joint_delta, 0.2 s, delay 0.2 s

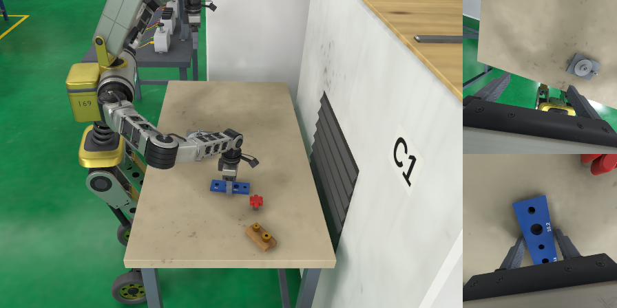R joints 91 63 -108 101 -93 73 -125, 429 -323 865, 0 0 -100, -28 -96 0, 59. L joints 141 51 -105 103 -53 107 -126, 354 231 1206, 0 0 -100, 0 -100 0, 110. Torso joints 410. Base. Camera 244 -1372 1820, 14 78 -60, 99 -16 2

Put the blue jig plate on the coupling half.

R514506508510507519501481 L501502500502500500500500
